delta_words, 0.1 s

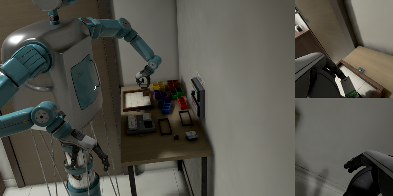R -242 605 796, 0 100 0, 98 0 -21, 96, tips 15 -12 123, 21 106 124, 4 106 125. L -87 764 1801, 7 96 29, 97 0 -24, 25, tips 15 -18 124, 16 -73 125, 6 -44 64. Base. Camera 841, -4 43 90, 100 8 0

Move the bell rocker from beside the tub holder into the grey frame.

R right 0 L right 9 down 1 near 50 ccw 2 tipleft 1 close 15t503480495i502519496m500499498
